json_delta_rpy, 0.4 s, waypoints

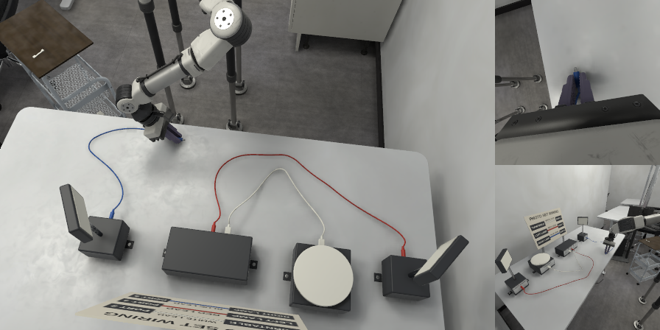R 645 67 16, -1 50 -86, 100 2 0, 10. Base. Camera 1255 370 1089, -45 -5 -89, -13 99 1

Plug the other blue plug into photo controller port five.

{"arm": {"position": {"x": 52.9, "y": 20.0, "z": 61.7}, "rotation": {"roll": 0.0, "pitch": 0.0, "yaw": -19.5}, "grip": 0.00}, "base": {"forward": 0.1, "left": 0.0, "turn_left": 0.0}}
